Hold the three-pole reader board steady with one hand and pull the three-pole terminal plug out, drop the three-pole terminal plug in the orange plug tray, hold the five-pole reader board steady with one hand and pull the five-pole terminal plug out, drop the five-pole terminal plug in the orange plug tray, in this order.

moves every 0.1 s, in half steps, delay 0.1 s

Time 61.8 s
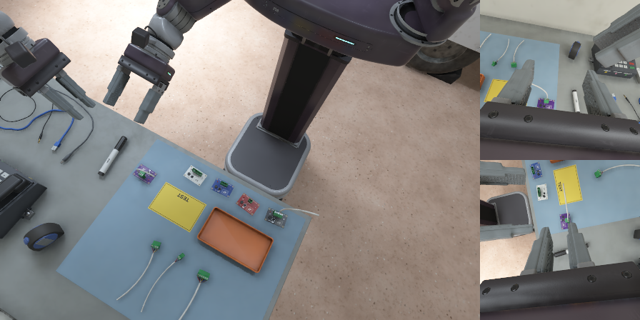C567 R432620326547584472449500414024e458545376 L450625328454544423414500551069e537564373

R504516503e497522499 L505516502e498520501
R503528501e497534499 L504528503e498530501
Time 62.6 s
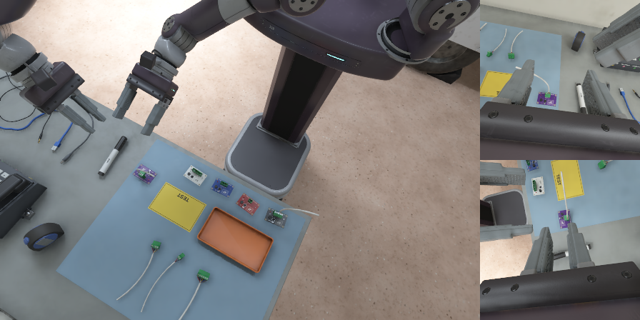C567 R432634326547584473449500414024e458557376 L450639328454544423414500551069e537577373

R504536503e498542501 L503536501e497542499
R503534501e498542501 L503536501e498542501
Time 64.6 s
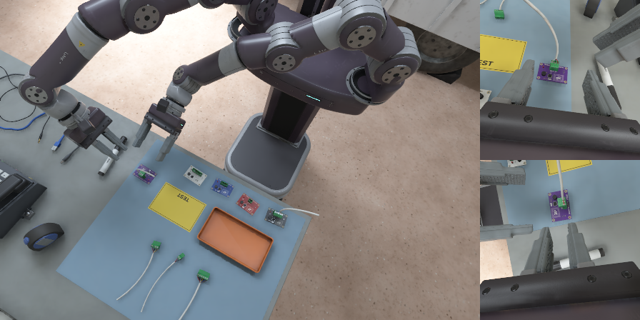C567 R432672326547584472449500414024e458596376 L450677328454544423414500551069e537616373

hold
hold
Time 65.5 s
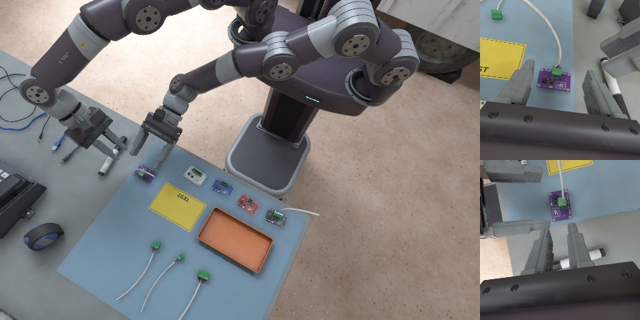C567 R432672326547584472449500414024e458597377 L448680321455544423414500551069e535621369

R523500487 L489524472500502500500
R529502482 L494524481
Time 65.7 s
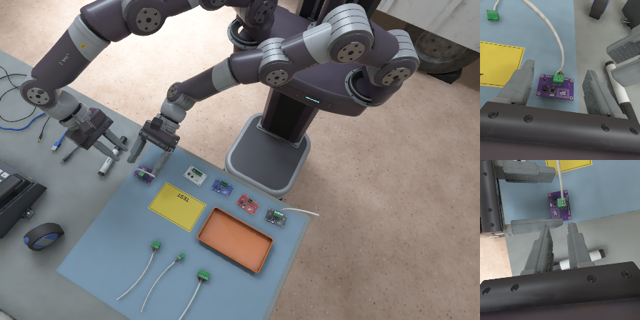C567 R433672325547584472449500414024e459597376 L446683317454544423414500551069e533623367

R534506479 L499524489
R538508477 L500516496e493512495
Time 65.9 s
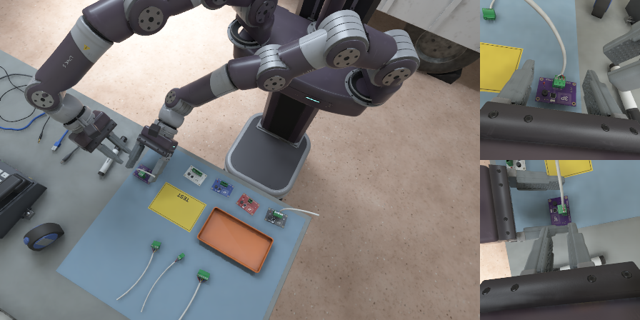C567 R436673323547584472449500414024e460596375 L445686315454544423414500551069e532626366

R536510478 L502510499e492502498
R532514480 L503508501
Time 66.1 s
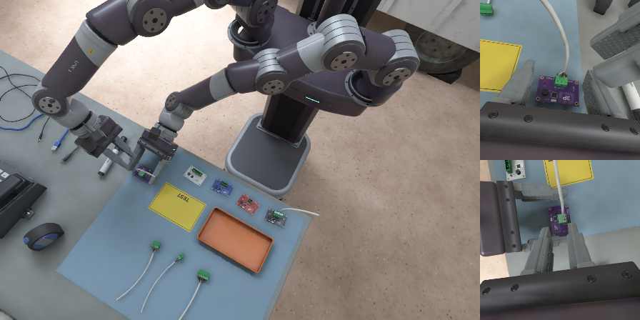C567 R440674320547584472449500414024e462595374 L445688314454544423414500551069e531628365

R527516483500502500500 L503508501500500500493
R521518488 L503504501
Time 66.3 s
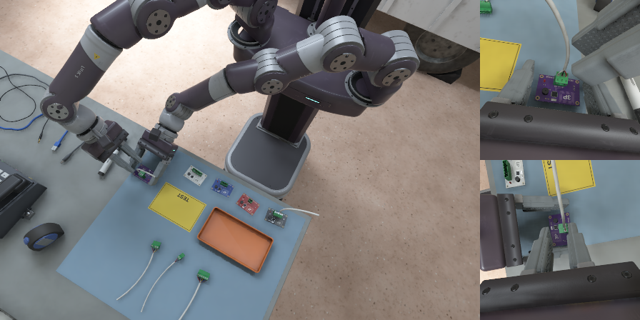C567 R443676318547584473449500414024e464596372 L445689314454544423414500551069e531628365

R514518492 L501502502500500500482
R509516495 L501504502
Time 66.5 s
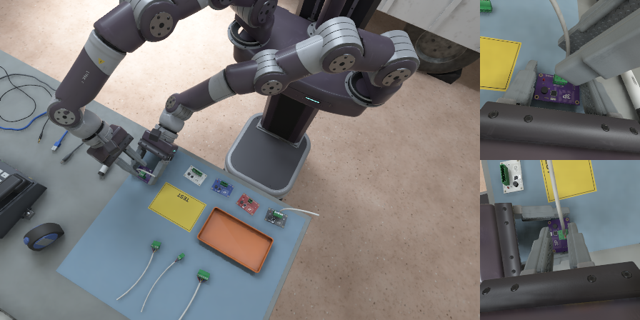C567 R445677317547584472449500414024e465596371 L445690314454544423414501551062e530629365

R508514498 L503506501
R504508500
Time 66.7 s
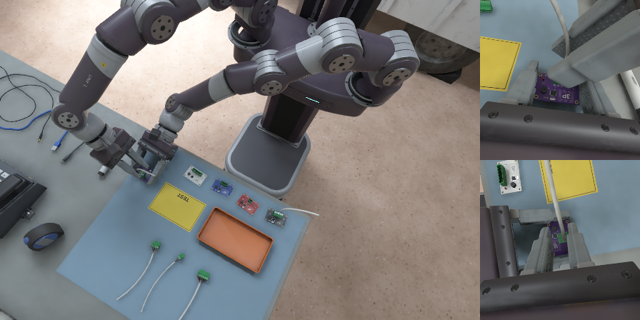C567 R446680316547584472449500414024e465598370 L445690314454544422414501551059e530629365

hold
hold
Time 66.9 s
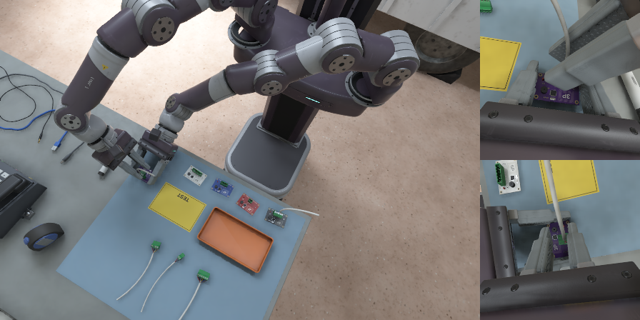C567 R447681316547584472449500414024e465598370 L445690314454543422414501551059e530629365

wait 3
R502498499
hold
hold
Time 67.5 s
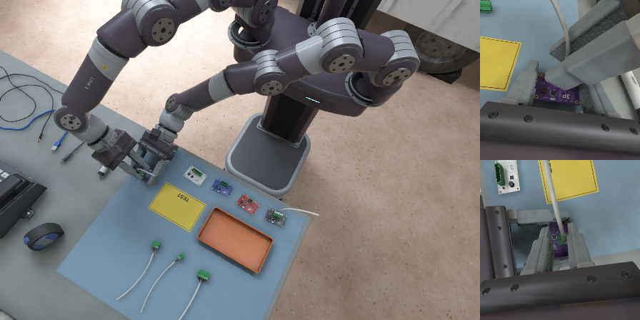C567 R446681315547584472449500414024e465598370 L445690314454543422414501551059e530629365

R505508497
R507516496
R505516497
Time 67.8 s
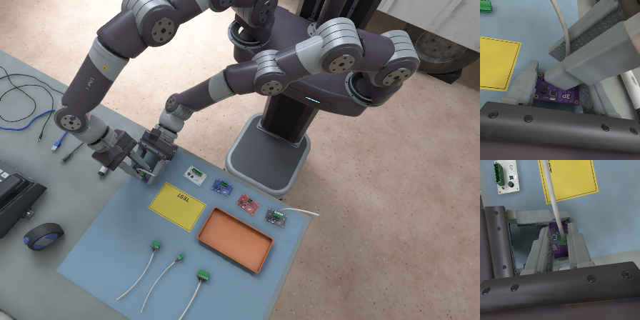C567 R447682315547584472449500414024e465599370 L445690314454543422414501551059e530629365

R504510500
R503506501
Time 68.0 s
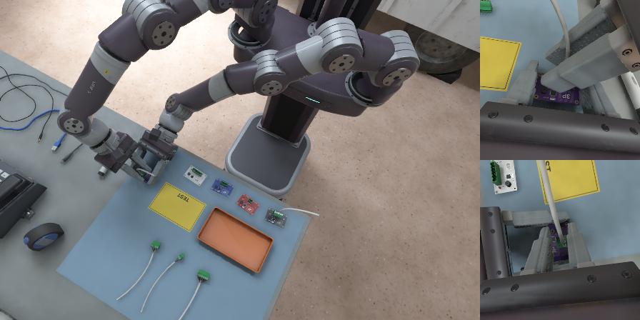C567 R447683315547584472449500414024e465600369 L445690314454543422414501551059e530629365

hold
R501500502
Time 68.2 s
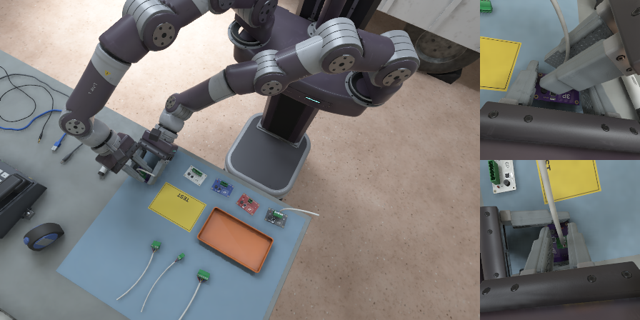C567 R447685315547584472449500414024e465601369 L445690314454543422414501551059e530629365

R503500501500500500483
hold
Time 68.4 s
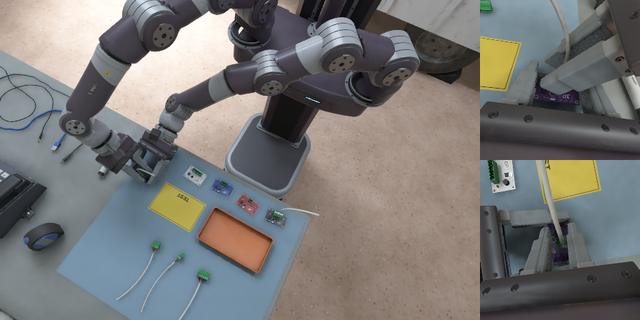C567 R447685315547584472449500414024e465601369 L445690314454543422414501551059e530629365

R503498501
hold
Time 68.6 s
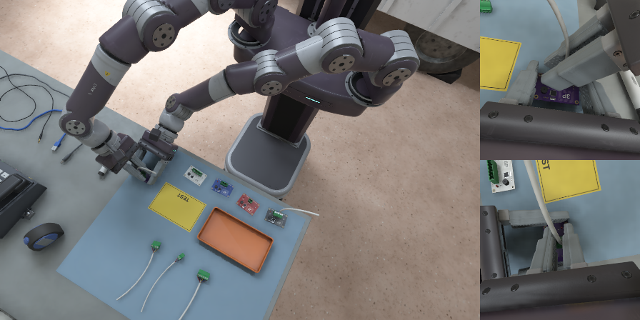C567 R447685315547584472449500414014e465601369 L445690314454543422414501551059e530629365

hold
R503494501 L503508501
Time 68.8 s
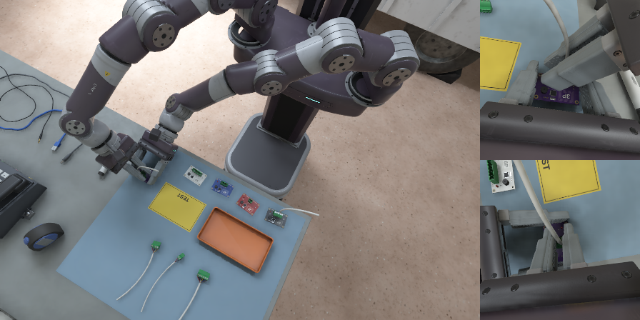C567 R447685315547584472449500414014e465601369 L445690314454543422414501551059e530629365

R501490502
R501484502 L503510501
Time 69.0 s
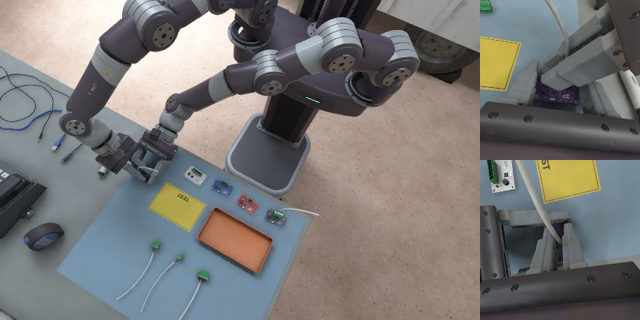C567 R447685315547584472449500414014e465601369 L445690314454543422414501551059e530630365

R501478502
R502472499
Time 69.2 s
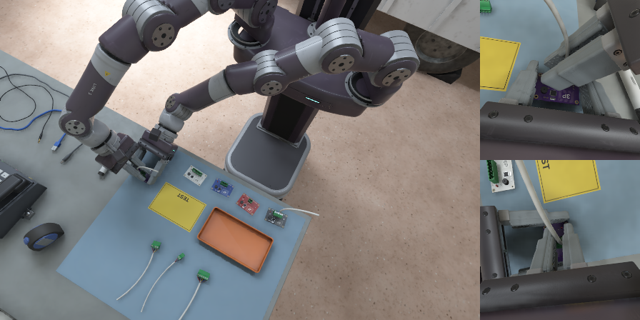C567 R447685315546584472449500414014e465601369 L444690314454543422414500551059e530630365

R501468497
R497472490
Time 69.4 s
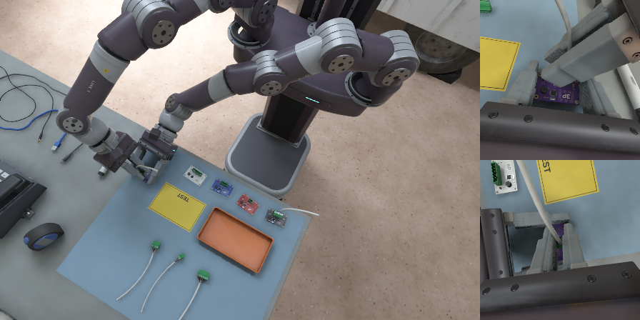C567 R447682315547584472449500414014e465599370 L444690314454543422414501551059e530630365

R493474488
R496482493
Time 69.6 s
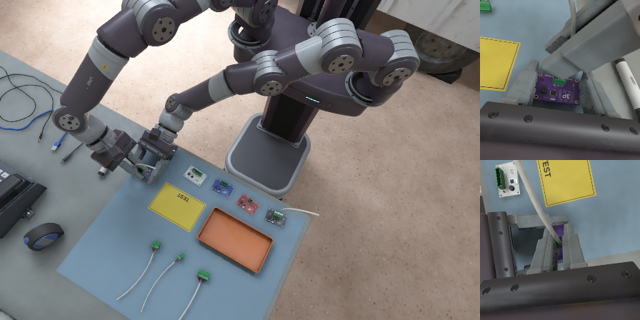C567 R446679314547584472449500414014e465598369 L444690314454543422414501551059e530630365

R501492497
R502498499
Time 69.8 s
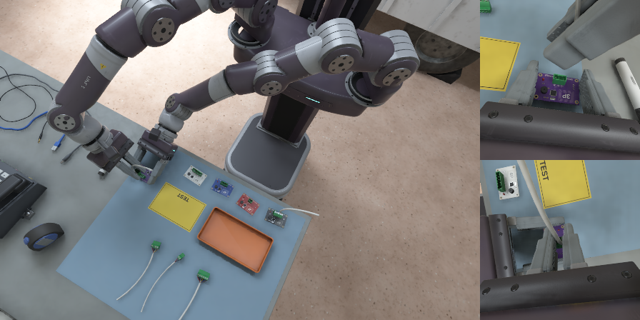C567 R446677313547584472449500414014e465598369 L444690314454543422414501551059e530630365

hold
hold
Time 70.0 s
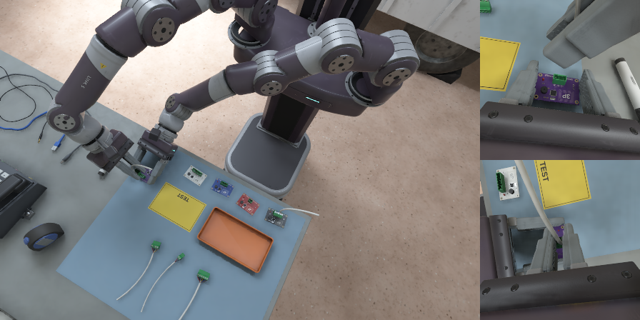C567 R446677313547584472449500414014e465598369 L444690314454543422414501551059e530630365

hold
R503486501 L504504500503502501514
R504472498 L509496500502502499510
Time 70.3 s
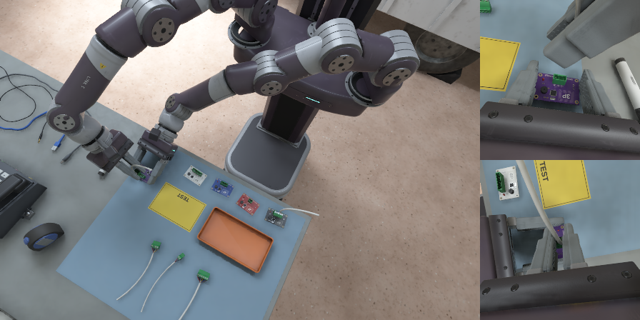C567 R446677313547584472449500414014e465598369 L444690314454543422414501551059e530630365

R509464495501500502500 L523480496
R518460492501502502500 L538462490501502497500
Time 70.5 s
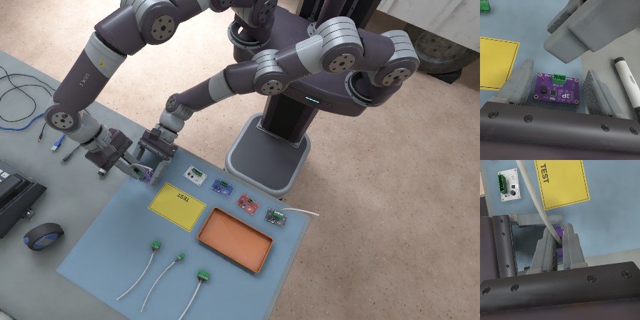C567 R446674313547584472449500414014e465596369 L445690314454543423414501552069e531629365

R529462486501504502500 L553458475498512492500
R537468480502504504500 L566466461495520482495
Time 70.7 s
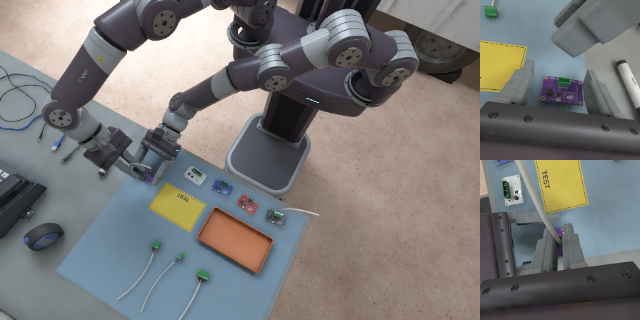C567 R447670312546584472448500415014e467592369 L448686313453544423415501553069e533622365

R545478473 L571476451495524478500
R552488469502504504500 L575480445495526475496
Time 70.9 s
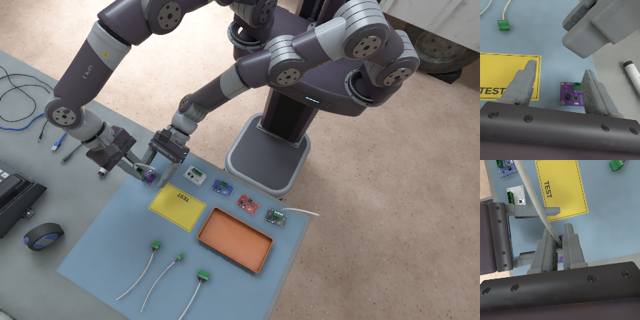C567 R451667309545585472447500415014e470589369 L455682309450545426420507559064e538614361

R554498470504504503500 L577482441496526472500
R553502471504504503500 L580484442496526472496
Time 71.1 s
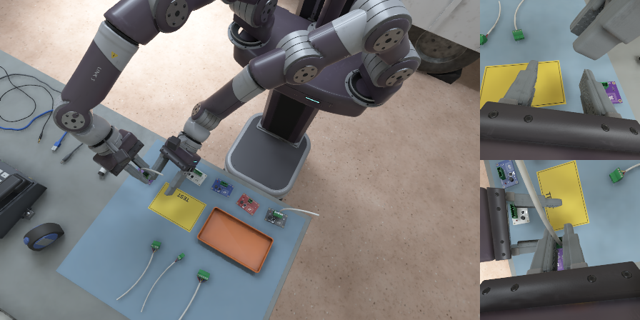C567 R456666306543586472446500416014e474586367 L463680304447549431427515567060e544607357

R553506471502504504500 L580486442496526472500
R553510471500506504500 L582484441499526473495
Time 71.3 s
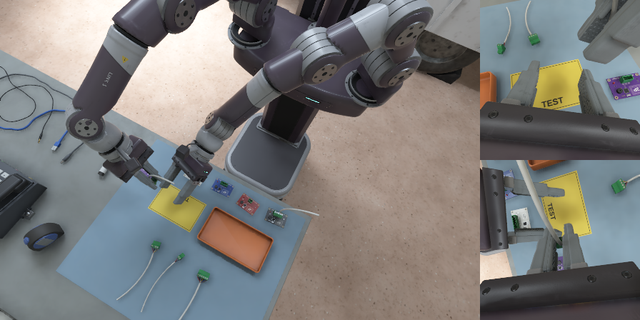C567 R462666302542587473444501417014e477585365 L471679297445553436436523574056e551601353

R552510469500506504500 L585484444501526472500
R553510471502504504500 L589484446502524471496
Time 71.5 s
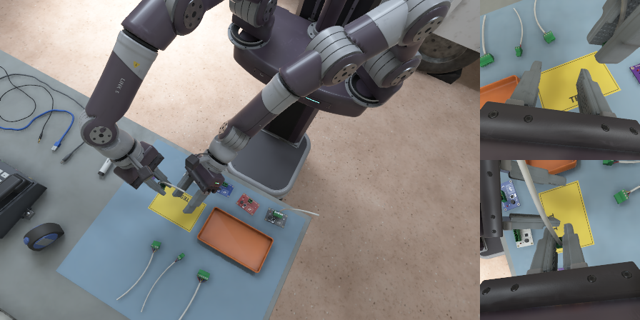C567 R468667299540587472443501418014e480584364 L479677291444558441447529579051e557596349

R552510469502504504500 L594484450503524473500
R552510469502506504500 L599484457506526474496
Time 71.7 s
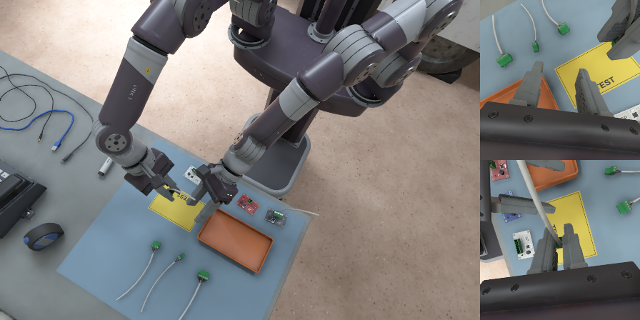C567 R473669296539588473441501419014e484584362 L489676286445565447458534584047e564592346

R553510471502506504500 L603484464508526473500
R553510471502504504500 L604484470511526474495e548474480
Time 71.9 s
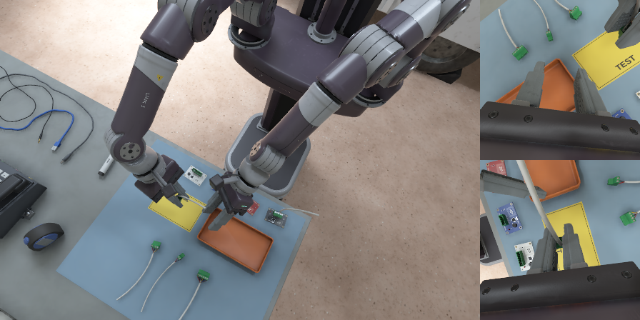C567 R477670293538589473440501420014e487584360 L496675282446569452466535587043e571590344

R550512470502504504500 L606484476512526477500
R550514470500504504500 L606484480513526479496
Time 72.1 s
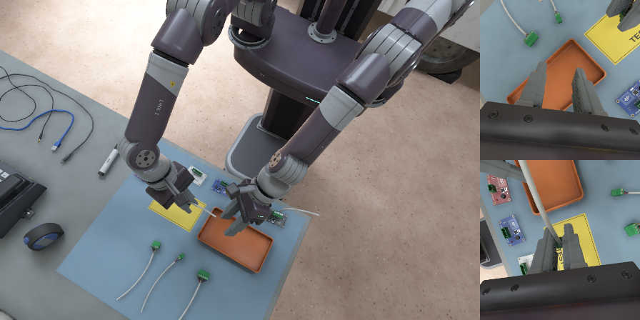C567 R485672289536590473438501421014e490585357 L510672278450577462482534592038e577588343

R551514472499504503500 L608484484517528481500
R547516474501504502500 L609484486520528482496
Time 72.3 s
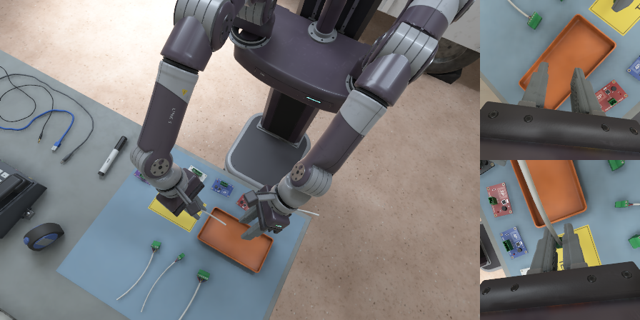C567 R490673285534590473437501422014e493586355 L521671276452583470493530595034e582586341

R541518475501504502500 L609484486521526484500
R537520480501504502500 L606488489523526487494
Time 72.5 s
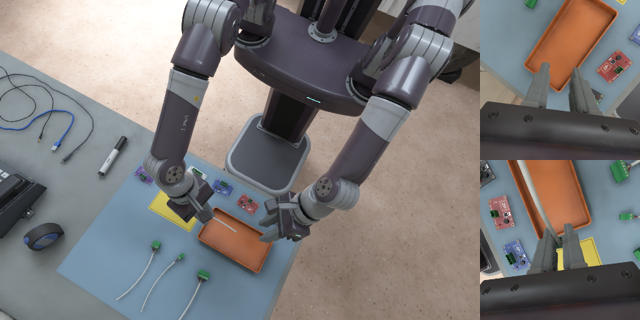C567 R495675282533591473436501423014e496587353 L533669274454587481505523597030e586584338

R532520483501504502500 L597500494523526492500
R523520487 L580516499521528493500
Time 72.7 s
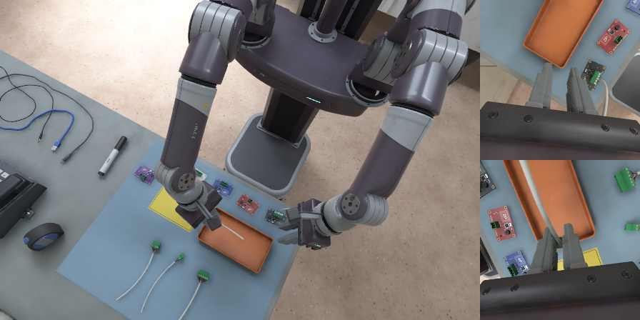C567 R500678280532591474435501424014e499589351 L544668273457590493515515598024e590583334

R515520494 L538530506518528495500
R508516498 L502536512514528497500
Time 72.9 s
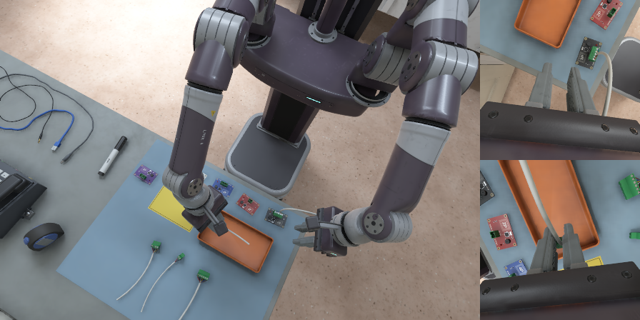C567 R502680278531591474434501425014e500591349 L553669273458591505526507596024e592583329

R503514501 L492524511508518498500
R501510502e499510498 L497506506e492492482
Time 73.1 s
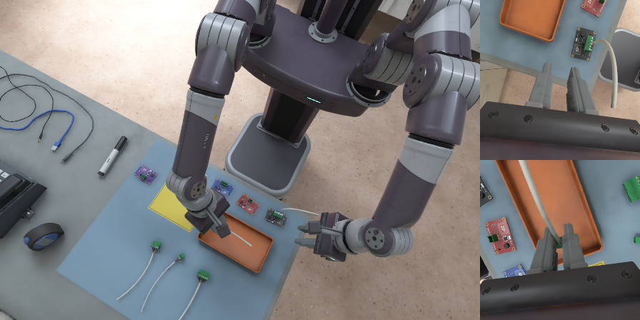C567 R503682277531591474434501425014e501593349 L554674274460591514536501593024e591582321

hold
hold
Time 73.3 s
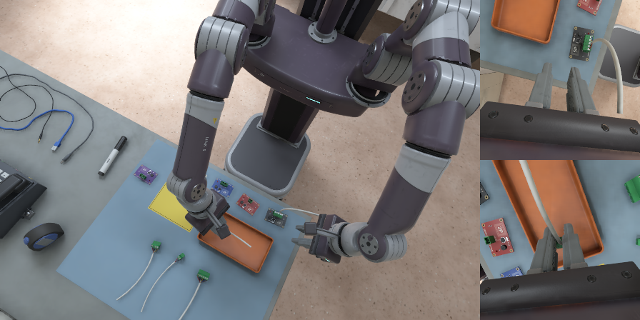C567 R503684277531591474434501425014e501594349 L553675274461591516538500592024e590582319

hold
hold
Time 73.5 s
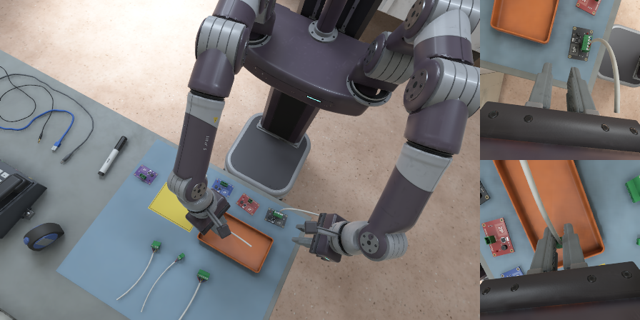C567 R504684277531591473434500425014e501594349 L553675274461591516538500592024e590581319

hold
hold
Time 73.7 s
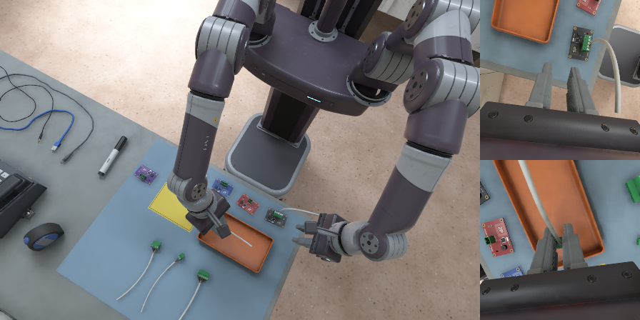C567 R504684277531591473434501425014e501594349 L553675274461591516538500593024e590581319

L497498504
R498498505
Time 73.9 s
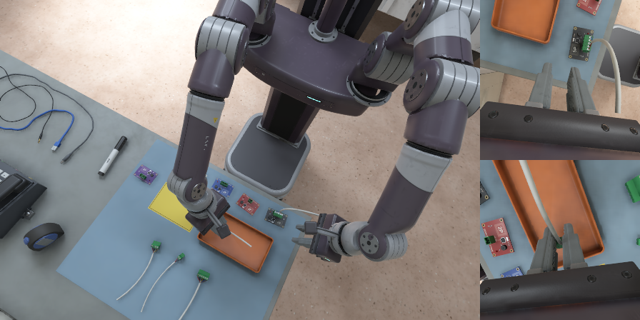C567 R504684277531591473434501425014e501594349 L553675274461591516538500593024e590581319

hold
R499498503
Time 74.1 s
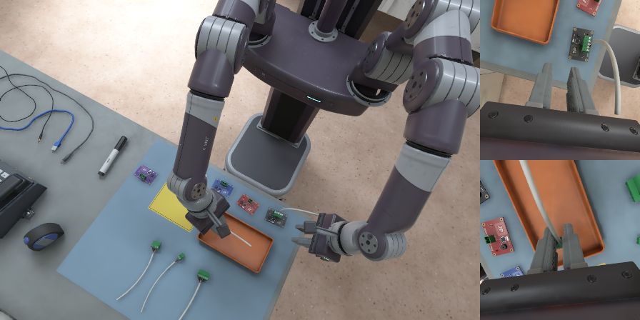C567 R503684277531591473434501425014e501593349 L553675274461591516538500593024e590581319

hold
hold
R501498502499500503519
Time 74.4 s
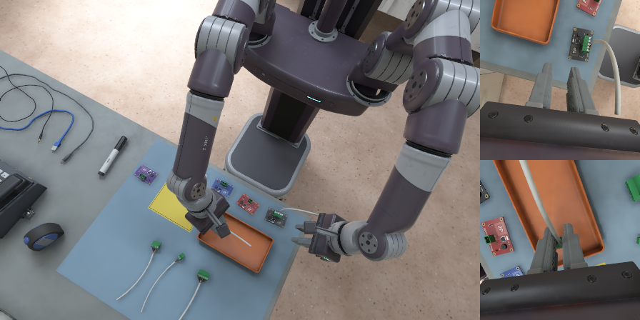C567 R503684277531591473434501425014e501593349 L553675274461591516538500593024e590581319

hold
R499498503500500500500
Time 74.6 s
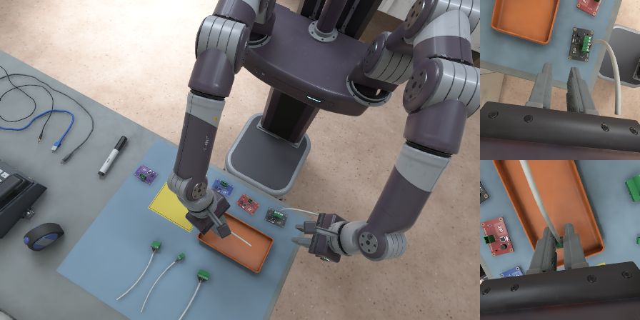C567 R503684277530592473434500425031e501593349 L553675274461591516538500593024e590581319

L499498503
R496488509
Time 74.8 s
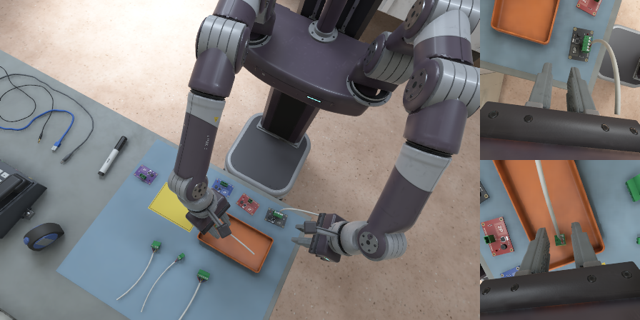C567 R503684277530591473434500425033e501593349 L553675274461591516538500593024e590581319

R492468523500502500500
R496458530497512499500
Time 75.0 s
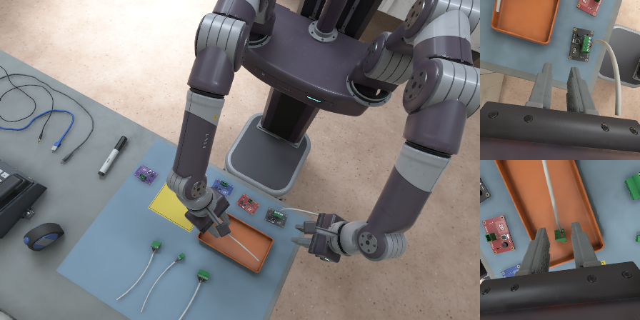C567 R503682279530591473434500425033e501592349 L553675274461591516538500593024e590581319

R507464528492524498500
R518470524489532497500
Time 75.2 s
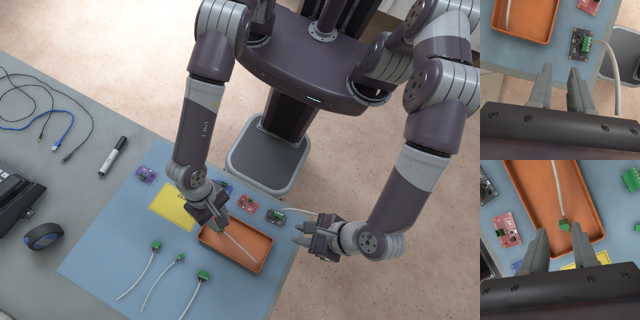C567 R503678282529591470429499429033e501587352 L553675274461591516538500593024e590581319

R530476525489536497500
R539480524487536498507
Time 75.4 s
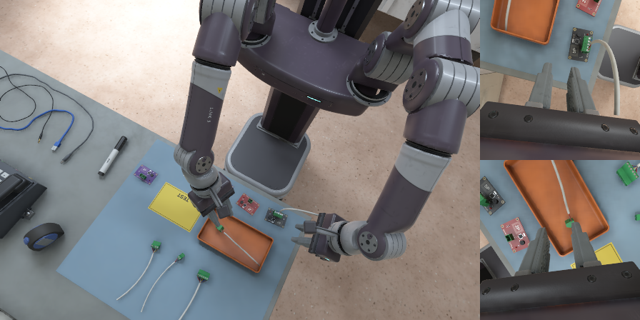C567 R505675284526589462421497439033e503581357 L553675274461591516538500593024e590581319

R545484523486534496500
R549486523488534495510
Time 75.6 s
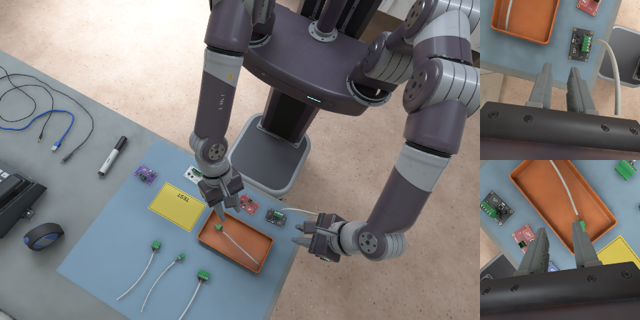C567 R510673286521586454413495451040e507577361 L553675274461591516538500593024e590581319

R552490524488536495500
R556492524488536495505
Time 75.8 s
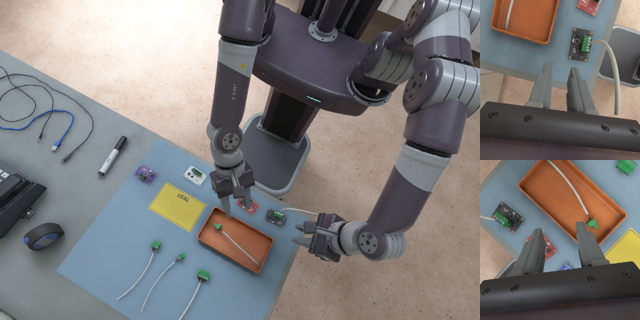C567 R515672289516584448407495463045e511575366 L553675274461591516538500593024e590581319

R559492524486534496500
R562492525486534496505
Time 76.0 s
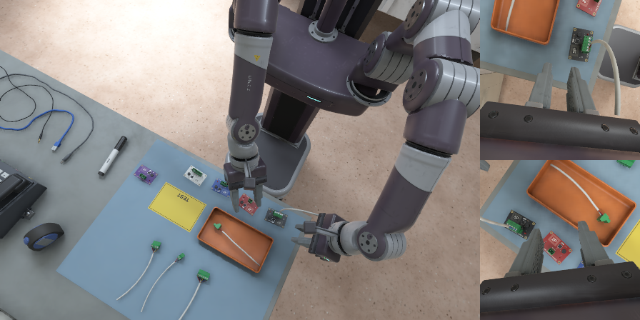C567 R522671291510581442403495477050e517575372 L553675274461591516538500593024e590581319

R563494527488534495500
R566498528488534495506
